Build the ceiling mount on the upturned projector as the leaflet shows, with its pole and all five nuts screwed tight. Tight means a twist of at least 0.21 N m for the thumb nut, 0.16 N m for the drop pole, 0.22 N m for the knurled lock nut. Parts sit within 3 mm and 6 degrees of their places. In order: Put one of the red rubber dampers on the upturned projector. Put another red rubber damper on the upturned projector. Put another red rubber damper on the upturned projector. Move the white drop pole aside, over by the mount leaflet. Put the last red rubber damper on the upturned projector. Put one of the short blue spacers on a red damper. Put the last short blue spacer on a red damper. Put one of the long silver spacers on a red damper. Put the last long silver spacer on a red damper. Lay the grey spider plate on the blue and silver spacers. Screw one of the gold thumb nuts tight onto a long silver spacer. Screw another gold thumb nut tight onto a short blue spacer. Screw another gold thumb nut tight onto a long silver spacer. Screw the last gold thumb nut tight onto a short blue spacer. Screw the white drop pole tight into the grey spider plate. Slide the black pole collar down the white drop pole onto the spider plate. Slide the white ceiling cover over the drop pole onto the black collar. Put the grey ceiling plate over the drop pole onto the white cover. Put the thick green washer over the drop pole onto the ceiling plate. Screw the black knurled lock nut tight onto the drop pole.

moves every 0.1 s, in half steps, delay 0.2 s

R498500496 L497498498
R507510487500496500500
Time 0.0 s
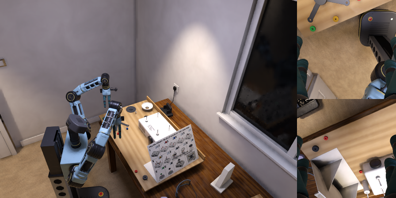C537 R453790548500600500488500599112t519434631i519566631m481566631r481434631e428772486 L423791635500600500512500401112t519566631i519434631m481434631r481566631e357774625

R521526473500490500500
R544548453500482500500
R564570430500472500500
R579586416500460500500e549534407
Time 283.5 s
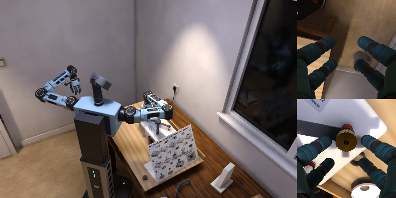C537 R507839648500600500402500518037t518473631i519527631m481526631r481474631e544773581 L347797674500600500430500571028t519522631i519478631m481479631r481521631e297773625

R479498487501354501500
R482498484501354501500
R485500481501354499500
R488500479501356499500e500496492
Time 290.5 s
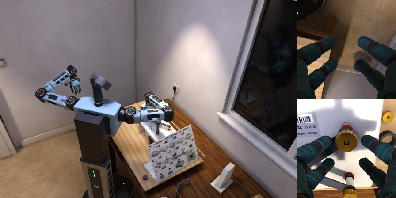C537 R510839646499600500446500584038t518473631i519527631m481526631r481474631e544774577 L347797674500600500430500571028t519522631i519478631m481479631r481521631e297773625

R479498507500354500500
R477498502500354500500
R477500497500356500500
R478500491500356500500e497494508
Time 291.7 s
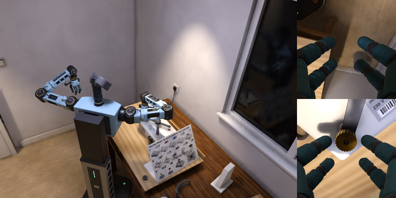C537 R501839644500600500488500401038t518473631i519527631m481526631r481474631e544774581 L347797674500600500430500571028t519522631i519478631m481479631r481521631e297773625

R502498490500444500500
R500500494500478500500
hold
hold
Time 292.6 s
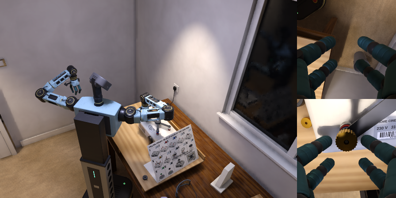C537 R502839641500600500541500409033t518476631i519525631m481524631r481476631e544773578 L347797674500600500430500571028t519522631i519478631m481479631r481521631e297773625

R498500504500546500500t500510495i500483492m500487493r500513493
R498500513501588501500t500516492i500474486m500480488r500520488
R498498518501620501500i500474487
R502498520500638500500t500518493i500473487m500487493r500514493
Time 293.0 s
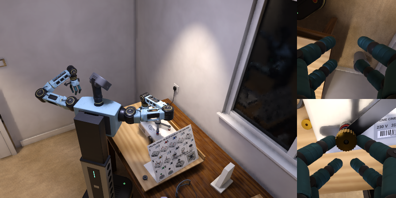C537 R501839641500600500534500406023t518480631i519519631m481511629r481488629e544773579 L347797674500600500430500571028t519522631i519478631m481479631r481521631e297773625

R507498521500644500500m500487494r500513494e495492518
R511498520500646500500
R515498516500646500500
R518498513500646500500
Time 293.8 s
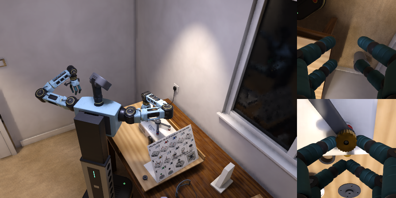C537 R504839648499600500407499462021t518481630i519518631m481505626r481494626e543773582 L347797674500600500430500571028t519522631i519478631m481479631r481521631e297773625

R523498489499646499500e502496487
R522498485500646500500e502496482
R517498481500648500500
R515498478500648500500
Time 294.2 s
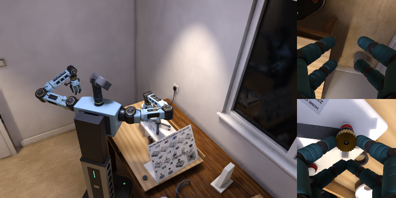C537 R508839647500600500410500543021t518481630i519519631m481505626r481494626e544774580 L347797674500600500430500571028t519522631i519478631m481479631r481521631e297773625

R509498475500648500500
R505498473500646500500
R499500473499646501500
R495498474499646501500
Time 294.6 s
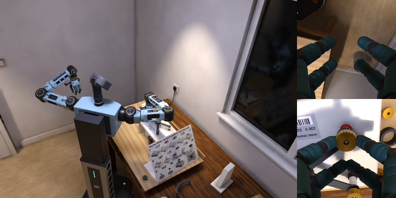C537 R510839645500600500470500596021t518481630i519519631m481505626r481494626e544774576 L347797674500600500430500571028t519522631i519478631m481479631r481521631e297773625

R491498476499646501500e502500487
R486498480500640500500e502498493
R489498486500602500500e502498496
Re502498496
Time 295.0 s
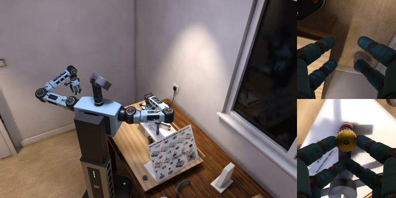C537 R510839641500600500550500587021t518481630i519519631m481505626r481494626e544775573 L347797674500600500430500571028t519522631i519478631m481479631r481521631e297773625

hold
hold
hold
hold
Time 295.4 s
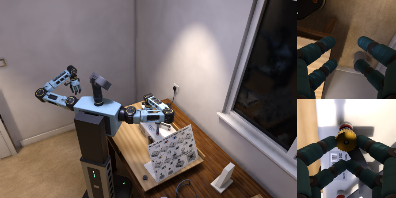C537 R509839639500600500582500557021t518481630i519519631m481505626r481494626e544775572 L347797674500600500430500571028t519522631i519478631m481479631r481521631e297772625

Rt500509497i500485495m500493497r500507497
R501498499500490500500t500501500i500501500m500499500r500499500
R506498503500454500500t500498500i500502500m500502500r500498500
R508500509500410500500t500496500i500504500m500504500r500496500
R511500514500378500500t500492500i500506500m500513502r500489502
R510500519500360500500t500492501i500506500m500515503r500486503
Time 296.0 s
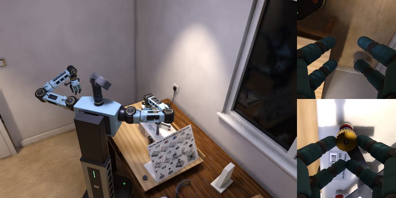C537 R509839639500600500578500562025t518480630i519521631m481506627r481492627e544775572 L347797674500600500430500571028t519522631i519478631m481479631r481521631e297772625

R507498521501356501500t500497501i500504500m500514503r500487503e498494518 Le501502501
R501498521501354501500i500501500m500510502r500490502e498492521
R497498520501354501500e497492525
R491498520501352499500r500496501
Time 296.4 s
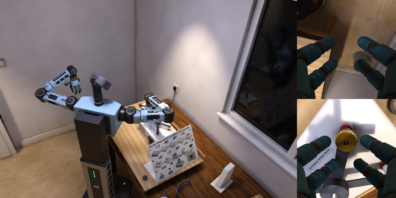C537 R511839642500600500518500598038t518472631i519526631m481520630r481480629e544775574 L347797674500600500430500571028t519522631i519478631m481479631r481521631e297772625

R488500517501352499500
R484498515501352499500
R481498512501354499500
R479498507500354500500e495496521
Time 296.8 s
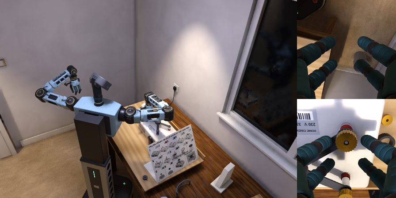C537 R510839646500600500440500580037t518473631i519526631m481525631r481474631e544774578 L347797674500600500430500571028t519522631i519478631m481479631r481521631e297773625

R477498502500354500500e497496520
R476498498500354500500m500501500e498494513
R476500492500354500500e498496510
R478500488500352500500e498498507
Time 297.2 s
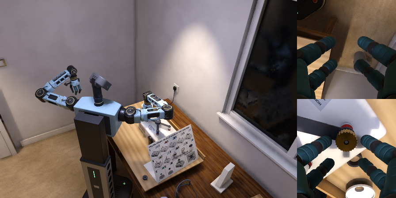C537 R506839648500600500400500510037t518473631i519526631m481526631r481474631e543774581 L347797674500600500430500571028t519522631i519478631m481479631r481521631e297773625

R482500484500352500500e500498500
R485498481501354501500e502500493
R489498477501354501500e502500487
R492498474501354501500e502500484
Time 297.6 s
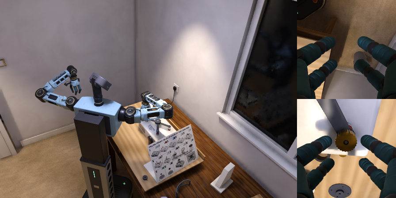C537 R503839647500600500425500433037t518473631i519526631m481526631r481474631e543773583 L347797674500600500430500571028t519522631i519478631m481479631r481521631e297773625

R498500474501354499500
R502500476501360499500
R503500483500398500500
hold
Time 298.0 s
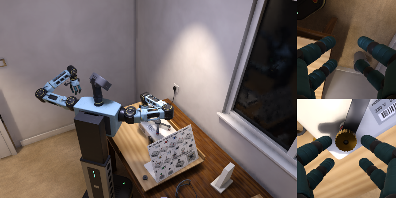C537 R501839643500600500498500400037t518473631i519526631m481526631r481474631e544773580 L347797674500600500430500571028t519522631i519478631m481479631r481521631e297773625

R500500494500478500500
hold
hold
R500498497
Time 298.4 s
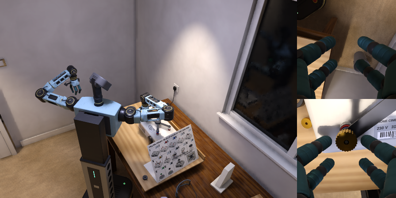C537 R502839641500600500541500409037t518473631i519526631m481526631r481474631e544774578 L347797674500600500430500571028t519522631i519478631m481479631r481521631e297773625

Rt501512500i500487500m500489500r500512500
R500498497500502500500
R500500497500504500500t500511499m500489500r500511500
Rt500500499i500499499m500496500r500505500
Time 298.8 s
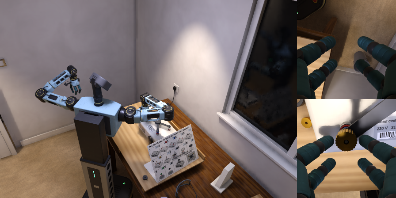C537 R502839641500600500542500409026t518479632i519521632m481522631r481479631e544774578 L347797674500600500430500571028t519522631i519478631m481479631r481521631e297773625

R499500501500526500500t500504499i500495498m500501500r500501500
R497500508500568500500t500512496i500482493m500489496r500512495
R497500514500606500500t500521492i500470487m500477489r500523488
R501500518500632500500t500527487i500463479m500470482r500530481e495492521
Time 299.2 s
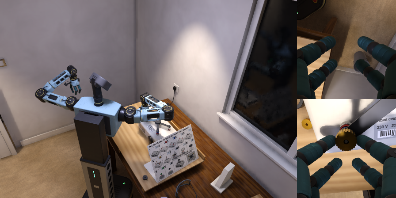C537 R501839641500600500534500406024t519480632i519520632m481516631r481486631e544774578 L347797674500600500430500571028t519522631i519478631m481479631r481521631e297773625

R505500520500642500500t500525488i500465481m500479487r500520487
R510498519500646500500t500523489i500467482m500482489r500517489
R512498516500646500500t500522490i500467483m500483490r500517490
R517498514500648500500
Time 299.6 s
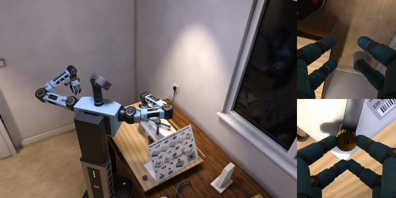C537 R501839645500600500465500407020t518482631i519518632m481506627r481496627e544773581 L347797674500600500430500571028t519522631i519478631m481479631r481521631e297773625

R520500509500648500500
R521498505501648499500
R523498500501648499500e500498492
R524498496500646500500e500494492
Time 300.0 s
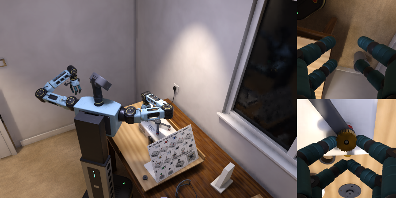C537 R504839647500600500407500463021t518482631i519518632m481506627r481496627e543774582 L347797674500600500430500571028t519522631i519478631m481479631r481521631e297773625

R523498492500646500500
R520500486500646500500
R519500482500648500500
R516500479500648500500
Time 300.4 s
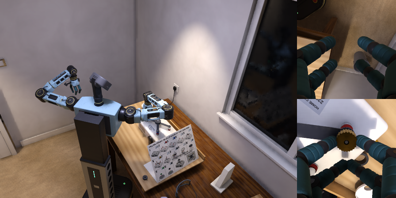C537 R508839647500600500410500543020t518482631i519519632m481506627r481496627e544773581 L347797674500600500430500571028t519522631i519478631m481479631r481521631e297773625

R510500476500648500500
R506498475500648500500
R502498473500646500500
R498500474500646500500e500498483 Le503500500
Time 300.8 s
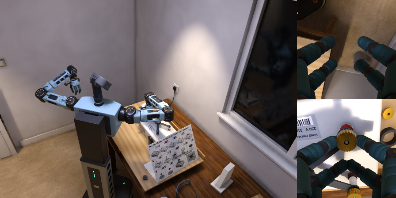C537 R510839644500600500470500596020t518482631i519519632m481506627r481496627e544774577 L347797674500600500430500571028t519522631i519478631m481479631r481521631e297773625

R492500474500646500500e500496486
R486500477500648500500t501521491i499467483r500516490
R488500481499624501500i499467482
R492500489499580501500i499467482
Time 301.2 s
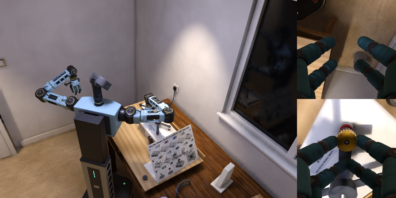C537 R510839641500600501550499587020t518482631i519519632m481506627r481496627e544774573 L347797674500600500430500571028t519522631i519478631m481479631r481521631e297773625

Ri499467482
Ri499467482
Ri499467482
Ri498467482
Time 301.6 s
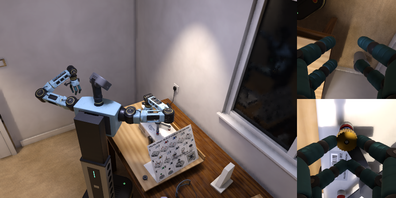C537 R509839639500600500582500557020t519482631i519519632m481506627r481496627e544775572 L347797674500600500430500571028t519522631i519478631m481479631r481521631e297773625

R500498497500504500500i498467482r500517490
R497498497500520500500i498467482
R494498494500540500500i498467482
R492500494500556500500i498467482
R490500493500564500500i498467482
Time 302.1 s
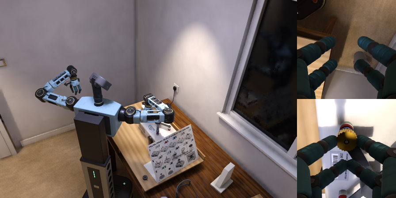C537 R508839639500600500584500554020t519482631i519519632m481506627r481496627e544775572 L347797674500600500430500571028t519522631i519478631m481479631r481521631e297773625

R489498494500566500500i498467482
R490498496500566500500i498467482
R490500496500564500500i498467482
R489500497500564500500i498467482
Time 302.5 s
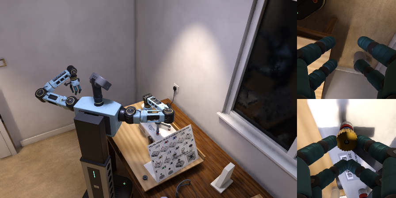C537 R507839638500600500597500524020t519482631i519519632m481506627r481496627e544775572 L347797674500600500430500571028t519522631i519478631m481479631r481521631e297773625

R490498498500566500500i498467482
R490498498500564500500i498467482
R493500498501546501500i498467482e500494506
Ri498467482
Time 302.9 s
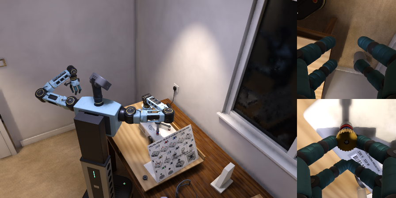C537 R505839638500600500599500488020t518482631i519519632m481506627r481496627e544775573 L347797674500600500430500571028t519522631i519478631m481479631r481521631e297773625

Ri498467482
R500498497500504500500i498467482
Ri498467482
Ri498467482
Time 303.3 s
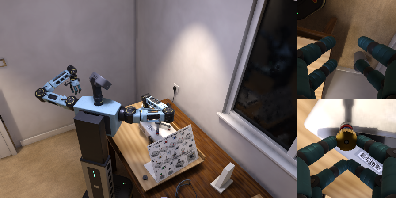C537 R504839638500600500595500470020t518482631i519519632m481506627r481496627e544774574 L347797674500600500430500571028t519522631i519478631m481479631r481521631e297772625

Ri498467482
R499498499500510500500i498467482
R497500500500524500500i498467482
R496500498500530500500i498466482
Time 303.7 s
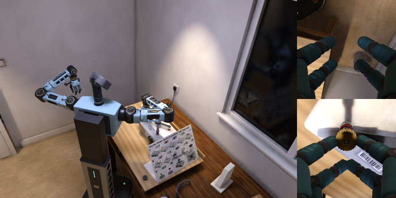C537 R504839638500600500595500469020t518482631i519519632m481506627r481496627e544774574 L347797674500600500430500571028t519522631i519478631m481479631r481521631e297772625

Ri498466482
R499498499i498466482
Ri497466482
Ri497466482
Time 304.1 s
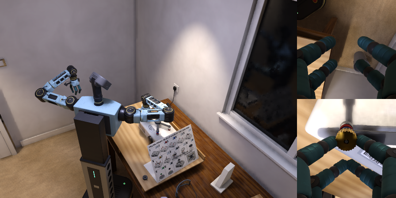C537 R504839639500600499591500458021t518482631i519519632m481506627r481496627e544774575 L347797674500600500430500571028t519522631i519478631m481479631r481521631e297772625

Ri497466482
Rt501516494i498474488m500487493r500513493
Rt500506498i499491497m500495498r500504498
R503496500501500501500t500499500i500501500m500501500r500499500
Rt500497500i500503500m500503500r500497500
R500492500t500495500i500504500m500505500r500496500
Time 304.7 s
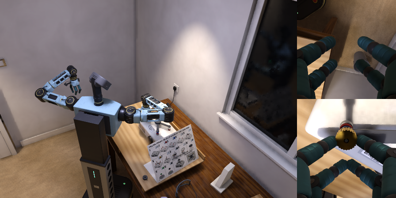C537 R504839638500600499590500457022t518481631i519520632m481507628r481495627e544774575 L347797674500600500430500571028t519522631i519478631m481479631r481521631e297772625

R499474501501498499500t501490500i500509499m500515502r500484502
R494456508501490499500i500507499m500516503r500483503
R482454542500468500500t501497500i500504500m500513503r500485503
R466464583500444500500t500501500i500501500m500508502r500491502e484480596
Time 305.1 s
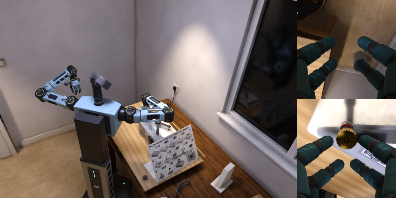C537 R504837639500600500590500457037t518473631i519526632m481516629r481486628e544774574 L347797674500600500430500571028t519522631i519478631m481479631r481521631e297772625

R454486619500422500500r500495501e472480630
R448508636501410499500i500499500
R448538630503406500500r500498500
R451568614503412500500m500501500
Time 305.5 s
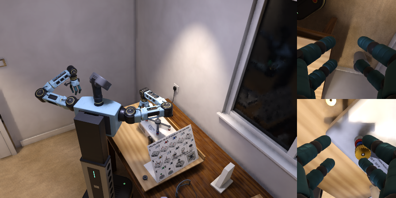C537 R499832652500600499599500487040t519472631i519528631m481526631r481474631e542772587 L347797674500600500430500571028t519522631i519478631m481479631r481521631e297772625

R467600576503434500500
R482620542503458500500
R494616514e481542526
R499596501
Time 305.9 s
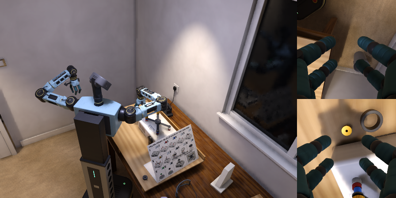C537 R492843670500600499595500531039t518472631i519528631m481527631r481473631e534774606 L347797674500600500430500571028t519522631i519478631m481479631r481521631e297773625

R500562497
hold
R502512496503500500500
hold
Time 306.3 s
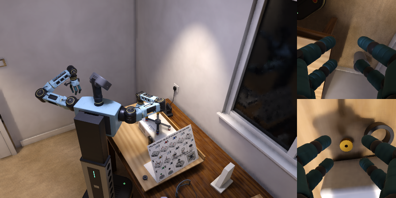C537 R491858671500600499593500537039t518472631i519528631m481527631r481473631e531780610 L347797674500600500430500571028t519522631i519478631m481479631r481521631e297773625

hold
hold
R502512496
R502524496
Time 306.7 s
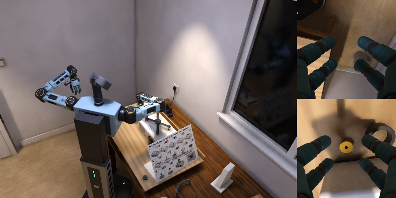C537 R491859671500600500593500537039t518472631i519528631m481527631r481473631e531781610 L347797674500600500430500571028t519522631i519478631m481479631r481521631e297773625

R502536496
R502542496
R502544496
R500544497
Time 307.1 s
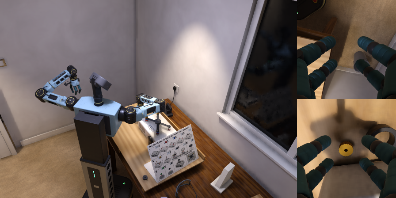C537 R491863671500600500593500537039t518472631i519528631m481527631r481473631e531782610 L347797674500600500430500571028t519522631i519478631m481479631r481521631e297773625

R500542497
R500538497
R500528497
hold
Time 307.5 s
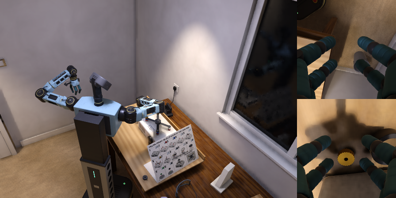C537 R491870671500600500593500537039t518472631i519528631m481527631r481473631e530785611 L347797674500600500430500571028t519522631i519478631m481479631r481521631e297773625

hold
R501500499
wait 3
Rt500506500i500493500m500494500r500505500
Rt500512500i500487500m500488500r500511500
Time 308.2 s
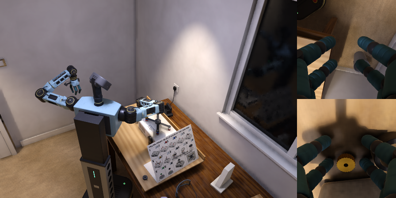C537 R491873671500600500593500537039t518472631i519528631m481527631r481473631e529787611 L347797674500600500430500571028t519522631i519478631m481479631r481521631e297773625

Rt500512500i500487500m500488500r500511501
Rt500505500i500494500m500494500r500510501
Ri500498499m500498499r500502499
Rt500503499i500494498m500491497r500507497
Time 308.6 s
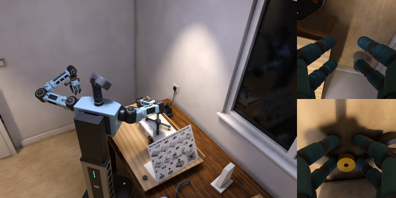C537 R491873671500600500593500537016t518484631i519516632m481519632r481479632e529787611 L347797674500600500430500571028t519522631i519478631m481479631r481521631e297773625

Rt500509496i500486494m500483493r500515493
Rt500513494i500480490m500476489r500523490
Rt500511495m500476489r500523490
Rt500506497i500490495
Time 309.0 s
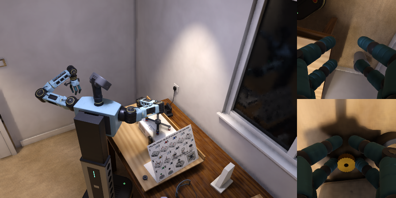C537 R491873671500600500593500537001t518490629i519507628m481519631r481480631e529787611 L347797674500600500430500571028t519522631i519478631m481479631r481521631e297773625

Ri500492496
hold
Rt500505498
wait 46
R500472497
R500444497500498500500e511470492
R502404496500486500500e517456486
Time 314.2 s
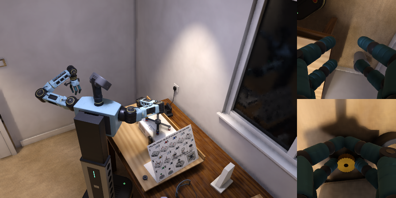C537 R491873671500600500593500537000t518492628i519504626m481518631r481481631e529787611 L347797674500600500430500571028t519522631i519478631m481479631r481521631e297773625

R506376494500470500500e522446479
R516362485500438500500e528440468
R532362472500410500500e529442455
R546380459499388499500
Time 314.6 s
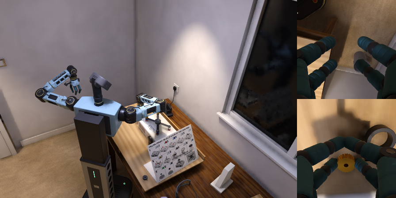C537 R492858670500600501589500546000t518492628i519504626m481518631r481481631e532781609 L347797674500600500430500571028t519522631i519478631m481479631r481521631e297773625

R560400447497380500500
R569424439497376500500
R575440436497376500500
R576454435499376499500
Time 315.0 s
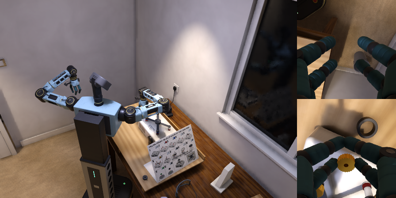C537 R499839664500600501548499588000t518492628i519504626m481518631r481481631e538773600 L347797674500600500430500571028t519522631i519478631m481479631r481521631e297773625

R578464434499376499500
R578474434499374499500
R579480432499374499500
R579486432499374499500
